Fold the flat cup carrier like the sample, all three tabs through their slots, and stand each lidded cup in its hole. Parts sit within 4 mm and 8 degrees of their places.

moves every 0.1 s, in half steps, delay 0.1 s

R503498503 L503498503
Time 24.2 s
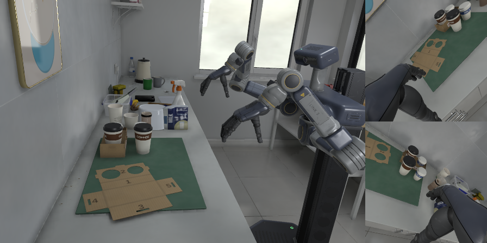C520 R544579570500600500401500512096t515488623i521606624m504606625r487607622l472604602e585574629 L553589461500600500599500488096t515512623i521394624m504394625r487393622l472396602e633589439

R503494503 L503494503
R501484502e500486500 L501484502e498486500
R502470500e498472500 L501470502e498470500
R504458501e498460500 L504458501e498458500
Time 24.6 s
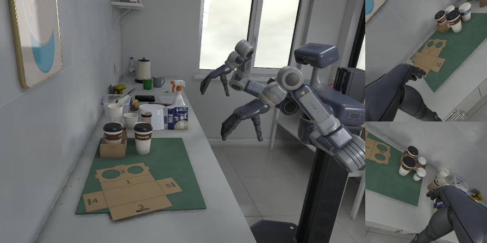C520 R543577570500600500401500512096t515488623i521606624m504606625r487607622l472604602e585572629 L553587461500600500599500487096t515512623i521394624m504394625r487393622l472396602e633588439

R503450503e500452498 L504448501e498452501
R503444503e503450497 L504442501e495448503
R501450502e501456496 L501448502e496454501
R502458500e499460498 L501456502e498460500
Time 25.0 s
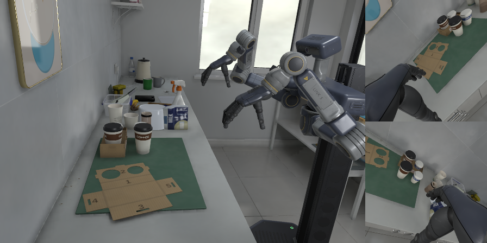C520 R544565570500600500401500512096t515488623i521606624m504606625r487607622l472604602e585560628 L553575461500600500599500487096t515512623i521394624m504394625r487393622l472396602e633575439

R502458500e500458500 L501458502e498460500
R503458503e500458500 L501458502e500460500
R503458503e500460500 L504458501e498460500
R503458503e498460500 L504456501e498460500
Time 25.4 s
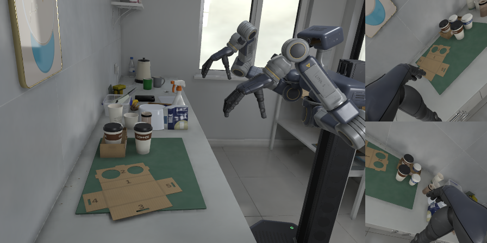C520 R544557570500600500401500512096t515488623i521606624m504606625r487607622l472604602e585553628 L553567461500600500599500487096t515512623i521394624m504394625r487393622l472396602e632568439

R503456503e500458500 L503456503e498458500
R503460503e500462500 L501460502e500460500
R501472502e498470501 L501472502e502470499
R502486500e497484503 L504486501e502484499
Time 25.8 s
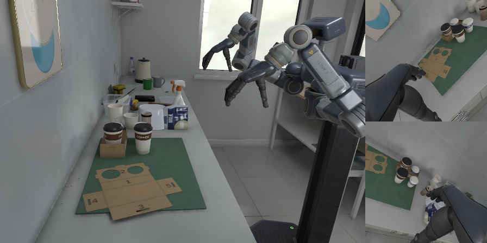C520 R544548570500600500401500512096t515488623i521606624m504606625r487607622l472604602e585542629 L553558461500600500599500487096t515512623i521394624m504394625r487393622l472396602e633558439

hold
R503500503
L501496502
hold
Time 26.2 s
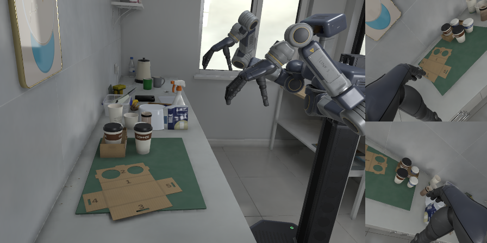C520 R544548570500600500401500512096t515488623i521606624m504606625r487607622l472604602e585542629 L553558461500600500599500488096t515512623i521394624m504394625r487393622l472396602e633558439

hold
Le484512500
L503498503e469526501
Le465530502
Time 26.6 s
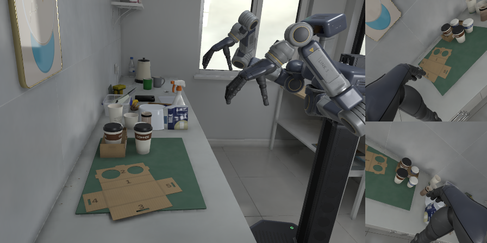C520 R544547570500600500401500512096t515488623i521606624m504606625r487607622l472604602e585542629 L553557461500600500599500487096t515512623i521394624m504394625r487393622l472396602e632558439

hold
hold
hold
hold
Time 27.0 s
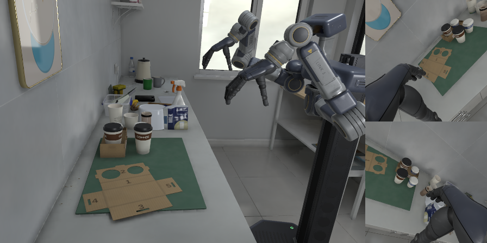C520 R544548570500600500401500512096t515488623i521606624m504606625r487607622l472604602e585542629 L553557461500600500599500488096t515512623i521394624m504394625r487393622l472396602e628562439

B502504500
B505513500
B510525500
B514535500
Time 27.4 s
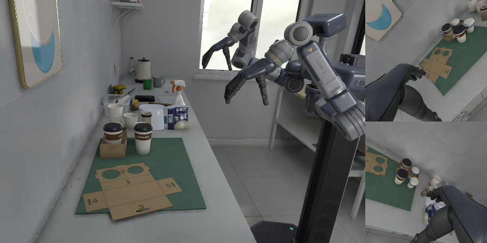C520 R542547568500600500401500512096t515488623i521606624m504606625r487607622l472604602e583542627 L552557459500600500599500487096t515512623i521394624m504394625r487393622l472396602e627562437

B517543501
B520550501
B522554500
B522556500
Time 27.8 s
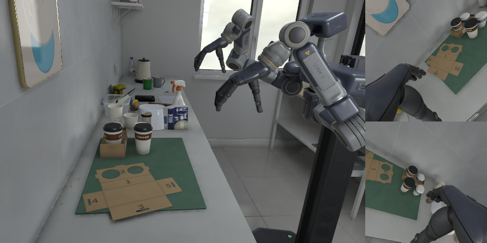C520 R530548545500600500401500512096t515488623i521606624m504606625r487607622l472604602e571542604 L539557436500600500599500488096t515512623i521394624m504394625r487393622l472396602e614562414

B522556500
B521554500
B520549500
B517542501
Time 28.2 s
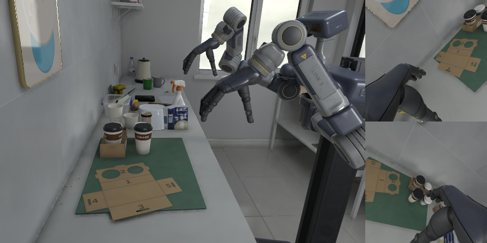C520 R519548525500600500401500512096t515488623i521606624m504606625r487607622l472604602e562541587 L529558416500600500599500488096t515512623i521394624m504394625r487393622l472396602e605562397

B513534501
B509524500
B505513500
hold
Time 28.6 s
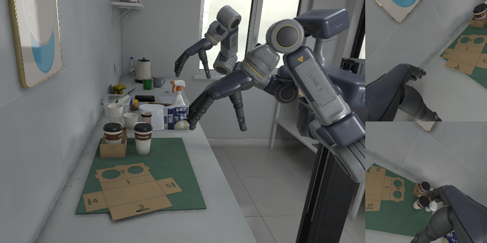C520 R512548512500600500401500512096t515488623i521606624m504606625r487607622l472604602e553542572 L522558403500600501599500488096t515512623i521394624m504394625r487393622l472396602e597562381

hold
hold
hold
hold
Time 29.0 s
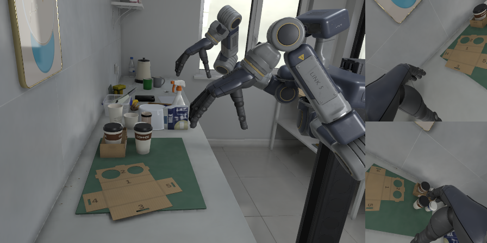C520 R513547513500600500401500512096t515488623i521606624m504606625r487607622l472604602e553542572 L522557404500600500599500488096t515512623i521394624m504394625r487393622l472396602e597562381

hold
hold
hold
E499501
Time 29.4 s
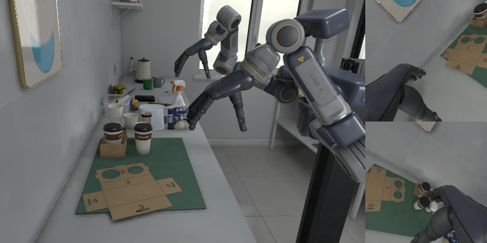C520 R512548512500600500401500512096t515488623i521606624m504606625r487607622l472604602e553541571 L522557403500600500599500488096t515512623i521394624m504394625r487393622l472396602e597562381

E484513
R502500499 L502500500 E457534
E430555
E417565
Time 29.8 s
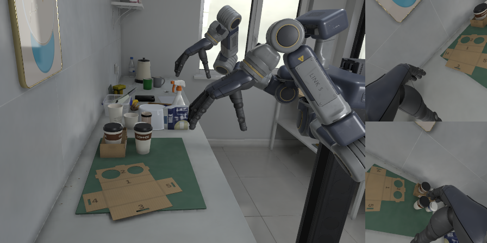C520 R512548512500600500401500512096t515488623i521606624m504606625r487607622l472604602e553541571 L522557403500600500599500488096t515512623i521394624m504394625r487393622l472396602e597562381

E427558
E453537
hold
hold
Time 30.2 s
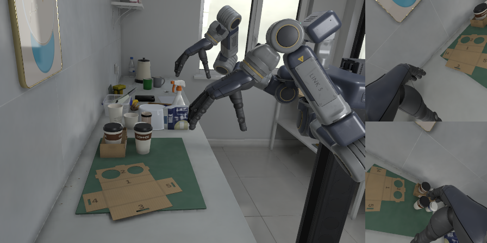C520 R512548512500600500401500512096t515488623i521606624m504606625r487607622l472604602e553542571 L522557403500600500599500488096t515512623i521394624m504394625r487393622l472396602e597562381

hold
hold
R503498504
hold
hold
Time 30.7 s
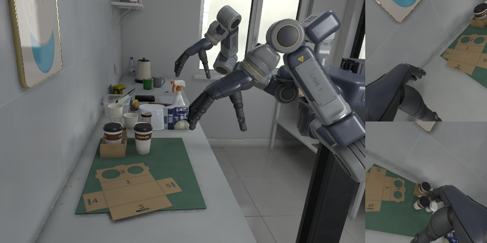C520 R512548512500600500401500512096t515488623i521606624m504606625r487607622l472604602e553542571 L522557403500600500599500488096t515512623i521394624m504394625r487393622l472396602e597562381

Li499500500m500510500r500504501
Li497500500m500534493r500524499l501512505
Li495500500m501555471r501558481l504543504
Li495500500m502548457r502559455l507562480
Lm502525462r503536450l505549456
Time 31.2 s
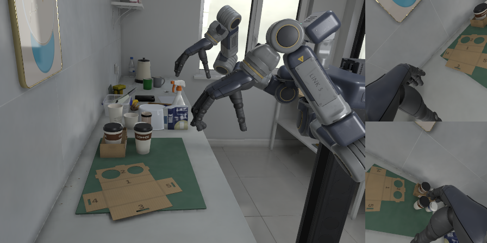C520 R512547512500600500401500512096t515488623i521606624m504606625r487607622l472604602e553541571 L522557403500600500599500488078t515512623i517395624m505442607r488439612l474427609e597562381

Lr501510469l502520458
L502498502m500502493r501501490l500501477
Lm500500495r500500498l501500495
Lr500499495l501500497
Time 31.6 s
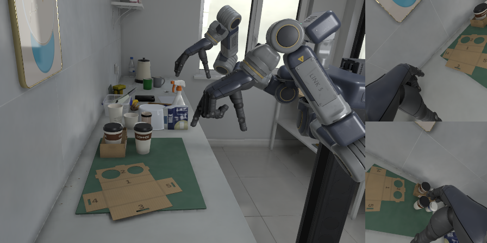C520 R512547512500600500401500512096t515488623i521606624m504606625r487607622l472604602e553541571 L522557403500600500599500488072t515512623i515395624m506457577r490461571l478461562e597562381

Lm500500498
hold
hold
hold
hold
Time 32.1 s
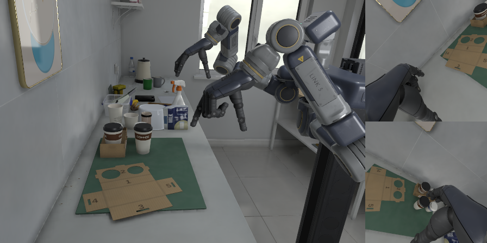C520 R512547512500600500401500512096t515488623i521606624m504606625r487607622l472604602e553541571 L522557403500600500599500488072t515512623i515395624m506456575r490460566l479461560e597562381

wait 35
R511512504t500503501i500497501m500497500r500497500l500498501 L494506513500498500500t500497501i500508502
R519526507500498502500t500511501i500489501m500488500r500488500l500491504 L484518527500496500500t500489502i500517500
R532548511501496504500t500512501i500489501m500488500r500488500e502518540 L467536548500492500500t500489501i500516497
R545568513501494504500t500512500i500489500m500488500r500489500e514506563 L452550566500490500500t500489500i500512491
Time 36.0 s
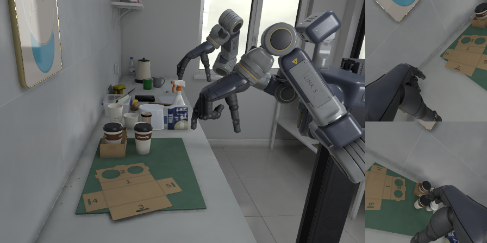C520 R515552513499600500401499511088t515495625i521597626m504599625r488599622l472598605e552544573 L519560407500600500600500490058t515505625i515408625m506456575r490460566l479461560e595563381

R555588518499492504500t500511500i500489500m500488500r500488500l501493503e519508572 L440562582500488500500t500491497i501512484
R566604520499492506500t500512500i500489500m500488500r500488500l501486503e521514570 L431570592500484500500t500490491i501511487
R574616521501492506500t500512500i500489500m500488500r500488500e516530562 L426578599500482500500t500487483i501509492
R578624520501490506500t500505500i500499500m500499500r500496500l500494501e517530556 L423582603498482500500t500491485i500502498
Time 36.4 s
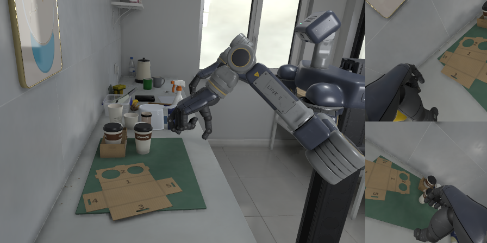C520 R527572516494600500400494506059t515510625i521584626m504583625r488584622l473586609e556546588 L505575425501600501600499501036t516491619i516424609m506456575r490460566l479461560e585566384

R580630522499488506500t501518497i500492499m500496499r500496500l500497500e517534544 L423584601498484502500t500491492i500501499
R583632523499488506500t500499500i500499500m500499500r500498500e509546533 L426582599500484502500t500496502i501507498m500500499r500500499l500499499
R582628521499490506500t501513498i500490499m500493499l500498500e499552518 L431578592500484500500t500499499i500502500m500500499r500500501
R580622520501490506500t499494501i500500501m500498500e491550506 L434576585500484500500t501500498m501500500r500500501
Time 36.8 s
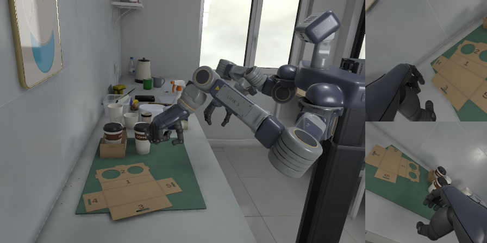C520 R545604521488599499401488497043t515520624i521577625m504578625r488578622l473580609e559557598 L486595449502600500599498514023t516481609i517430607m506456574r490460566l479461559e562569397

R574612519501490506500i500501500e487548494 L433580586500484502500t500501497m500500501
R566602518499492506500e485546484 L429586590500484502500t501497499l500500501
R553586514499494504500t500497500 L426592595500484502500t500493498i501506498m500500498r500500498l500500499
R542566512501494504500 L426596597500484500500t500498500i500499500m500500499r500500499l500501500
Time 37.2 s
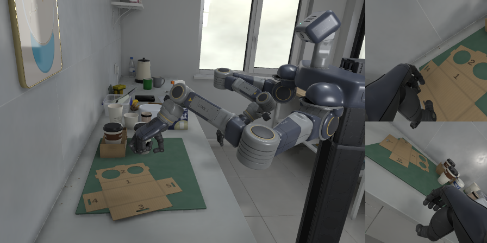C520 R558625524484599498402484491046t515516624i521577625m504577625r488578622l473580609e556565596 L473612466502600501597498524023t516480607i517428607m506456575r490460567l478460559e550573409

R528542508 L428594594500484500500
R517522503 L433590588500484502500m500500501r500500501
R509508503 L439580576500486502500
L447568565500488502500
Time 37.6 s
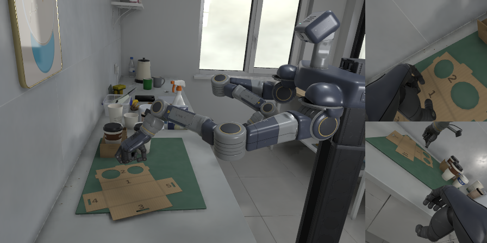C520 R563633526483599498402483489047t515516624i521578625m504577625r488578622l473580609e554572591 L457632486503600501594497535022t516479607i517427607m506457574r490460566l478461559e538581434

R502500500 L461550549500490502500
L474534530500492502500
L488518512
L498506502
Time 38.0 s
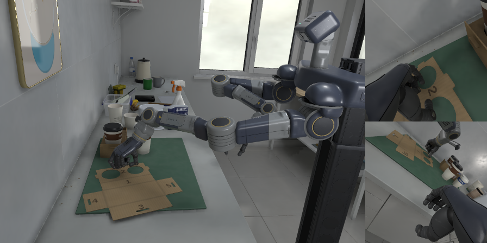C520 R563633526483599498402483489047t515516624i521578625m504577625r488578622l473580609e554572591 L450642496502600501591498541022t516479607i517427607m506456574r490460566l478461559e536584456

L502500498500500500500
hold
hold
hold
hold
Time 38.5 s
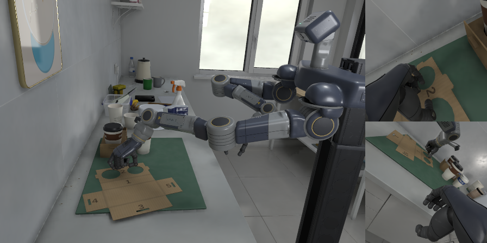C520 R563633526483599498402483489047t515516624i521578625m504577625r488578622l473580609e554572591 L449643496502600501591498541022t516479607i517427607m506456574r490460566l478461559e536584458

L504496497
R504498499 L506496497
hold
hold
hold
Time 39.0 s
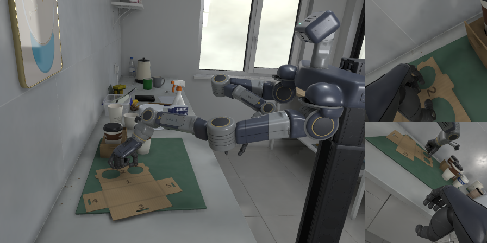C520 R563633526483599498402483489047t515516624i521578625m504577625r488578622l473580609e554572591 L450642496502600501591498541022t516479607i517427607m506456574r490460566l478461559e536584457

L502504500
L502512500
L504516499
L502516500
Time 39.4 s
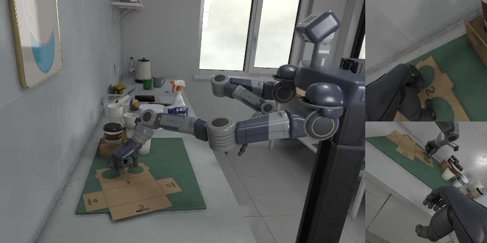C520 R563633526483599498402483489047t515516624i521578625m504577625r488578622l473580609e554572591 L450644496502600501591497541022t516479607i517427607m506456574r490460566l478461559e536585457

L502512498
L504510499
Le497494507
hold
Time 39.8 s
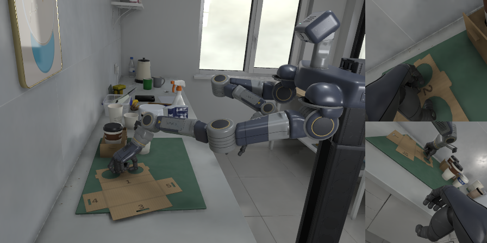C520 R563633526483599498402483489047t515516624i521578625m504577625r488578622l473580609e554572591 L450647496502600501591497541022t516479607i517427607m506456574r490460566l478461559e536585458

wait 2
L502500500
L502502500
Li500500501
L504502499498500500500
hold
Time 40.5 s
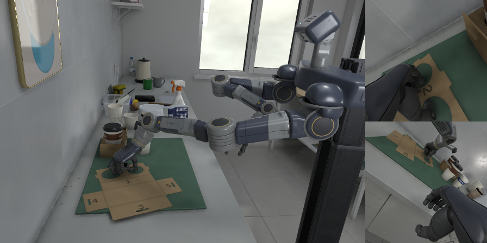C520 R563633526483599498402483489047t515516624i521578625m504577625r488578622l473580609e554572591 L449647496502600501591498541022t516479607i517427607m506456574r490460566l478461559e536585458

L504502499500500500500
hold
hold
L504504499498500502500
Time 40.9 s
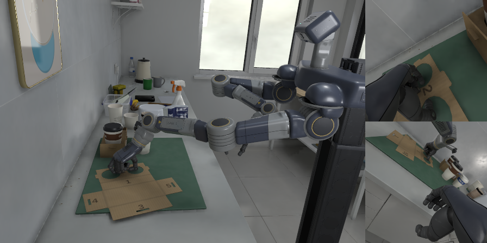C520 R563633526483599498402483489047t515516624i521578625m504577625r488578622l473580609e554572591 L449647496501600500591499541022t516479607i517428607m506456574r490460566l478461559e536585458

L504504499499500504500
hold
hold
L504504497498500500500t501496500i500504501
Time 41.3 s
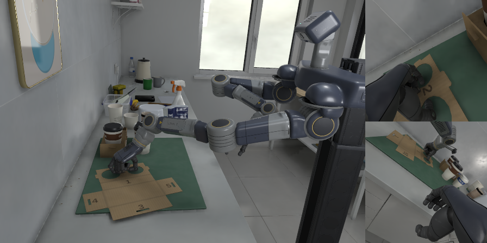C520 R563633526483599498402483489047t515516624i521578625m504577625r488578622l473580609e554572591 L449647496499600500591501541022t516479607i517428607m506456574r490460566l478461559e536586457

Lt501495500
Li501505500
Li501505500
Lt500503500i501505500
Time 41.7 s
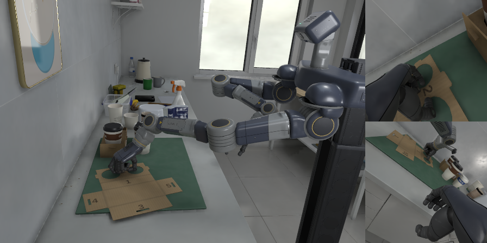C520 R563633526483599498402483489047t515516624i521578625m504577625r488578622l473580609e554572591 L449647495499600499591502541016t517475606i517431608m506456574r490460566l478461559e536586457

Li500505500
Li500505500
Li500505500
Li500502500
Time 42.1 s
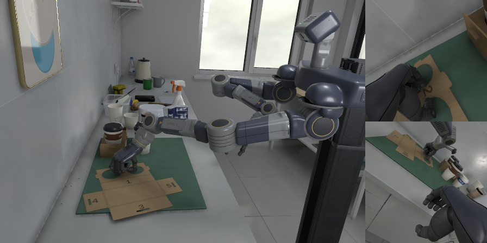C520 R563633526483599498402483489047t515516624i521578625m504577625r488578622l473580609e554572591 L449647495499600499591502541016t517477606i518436608m506456574r490460566l478461559e536586457

Lt500498499i500501499r500500499
Lt500495499i501503498m500500497r500500497l501499498
L506502499t500493499i501505498l501499497
L504496497m500500497r500500497
L504490497t500495498i501508497m500500497r500500497l501500498
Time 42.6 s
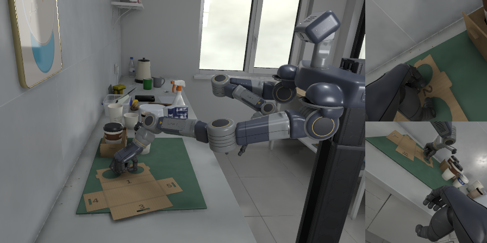C520 R563633526483599498402483489047t515516624i521578625m504577625r488578622l473580609e554572591 L450647495499600499591501541015t517475607i518435608m506456571r490460564l479460557e536585457

L506488501500502500500t500496498m500500497r500500497l501500498
L511488504500504500500t500499499i501506498m500500497r500500497l500500498
L520488509500508500500i501505498m500500497l500500498
L527490514500512500500r500499498l500499499
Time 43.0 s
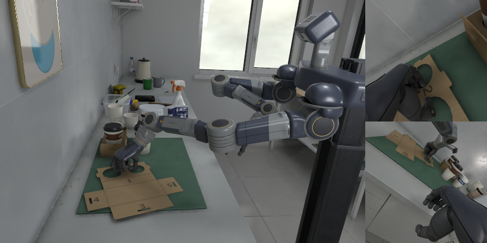C520 R563633526483599498402483489047t515516624i521578625m504577625r488578622l473580609e554572591 L450646496499600499592501539014t518475607i518435608m506456568r490460561l479460555e536585455

L533494519500516500500
L542498524500520500500r500498500
L553500528500526500500
L562500531500530500500
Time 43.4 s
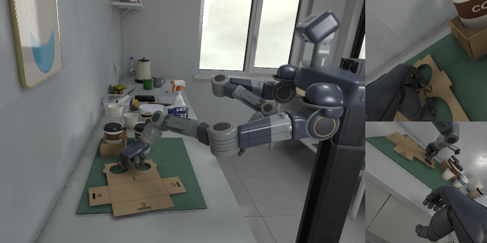C520 R563633526483599498402483489047t515516624i521578625m504577625r488578622l473580609e554572591 L457644500499600499596501528015t518475607i518435608m506456566r490459559l479459554e536586449

L568498534502534500500e506504461
L574498533500536500500
L580498532500538500500m500500501
L586500529500542498500
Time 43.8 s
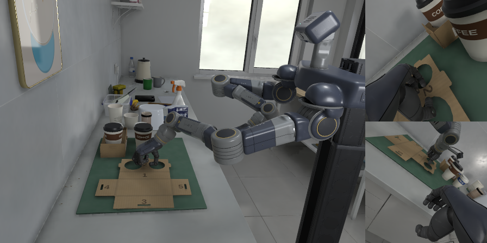C520 R563633526483599498402483489047t515516624i521578625m504577625r488578622l473580609e554573591 L471644507498600499600502504015t518475607i518435608m506456566r490458559l479459554e538588439

L587500527500544498500t499498498i501505498m500499500r499500499e515508457
L589500522500544498500t499497498i501506497m500499498r499500498l500500499e514504461
L592500518500546498500t499498498e516504459
Re500492500 L592500516500548500500t499497498l500499499e518502459
